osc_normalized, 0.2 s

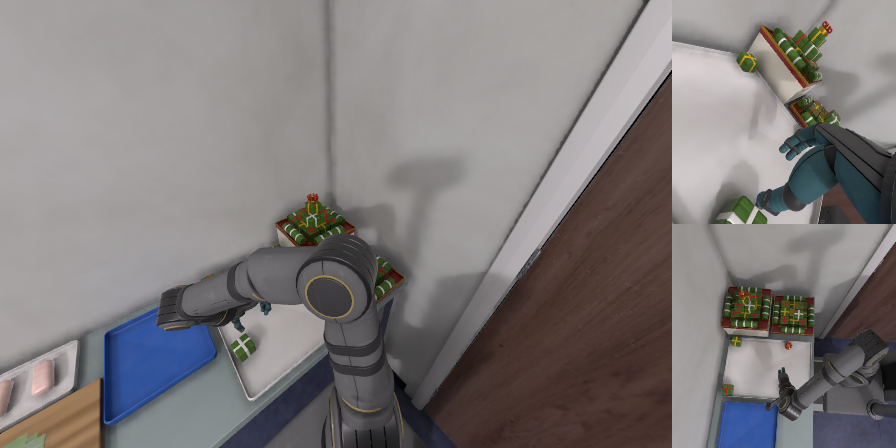R 391 64 77, 0 -1 -100, 18 -98 1, 53, tips 12 6 105, 18 72 105, 3 72 105. Base. Camera 7 103 620, 62 -51 -59, -64 -77 0

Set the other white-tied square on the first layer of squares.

[-0.058, 0.152, -0.037, -0.001, -0.002, -0.009, -0.32, 0.000, 0.000, 0.000, 0.000, 0.000, 0.000, 0.000, 0.000, 0.000, 0.000, 0.000, 0.000]
